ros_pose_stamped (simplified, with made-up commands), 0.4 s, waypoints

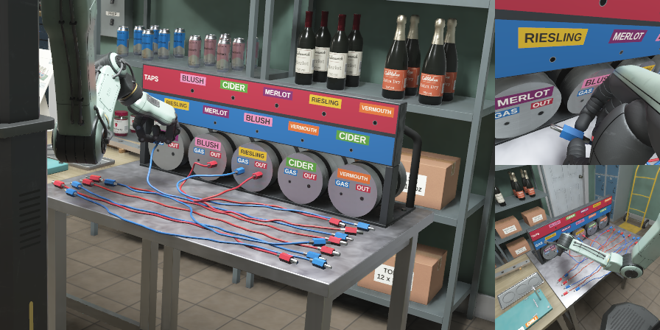R 612 214 105, 27 20 -94, 66 -75 3, 3, tips 22 39 128, 24 70 131, 8 53 85, -13 49 76. Base. Camera -859 -987 558, 82 51 -25, 54 -84 7
pose: {position: {x: 0.6120, y: 0.2137, z: 0.1047}, orientation: {x: -0.921, y: -0.348, z: -0.166, w: 0.046}}
gripper: {position: 0.0029}
thumb: {thumb_x: 0.0221, thumb_y: 0.0391, thumb_z: 0.1284}
index: {index_x: 0.0242, index_y: 0.0697, index_z: 0.1307}
middle: {middle_x: 0.0081, middle_y: 0.0525, middle_z: 0.0850}
ring: {ring_x: -0.0135, ring_y: 0.0489, ring_z: 0.0759}
base: {forward: 0.0000, left: 0.0000, turn_left: 0.000}

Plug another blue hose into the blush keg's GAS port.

pose: {position: {x: 0.6286, y: 0.1681, z: 0.1014}, orientation: {x: -0.961, y: -0.209, z: -0.179, w: 0.013}}
gripper: {position: 0.0000}
thumb: {thumb_x: 0.0232, thumb_y: 0.0424, thumb_z: 0.1269}
index: {index_x: 0.0254, index_y: 0.0665, index_z: 0.1294}
middle: {middle_x: 0.0081, middle_y: 0.0525, middle_z: 0.0849}
ring: {ring_x: -0.0135, ring_y: 0.0489, ring_z: 0.0758}
